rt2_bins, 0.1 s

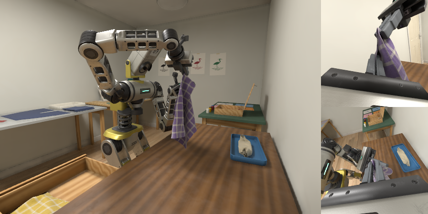R 407 -105 1236, 1 84 -54, 100 -2 0, 8. L 435 -83 1178, 73 -65 20, -52 -73 -46, 2. Base. Camera 666 -860 1203, -46 87 -17, 89 46 0

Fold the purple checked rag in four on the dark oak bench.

0 128 128 128 128 128 128 143 128 128 128 128 128 128 255 128 128 128
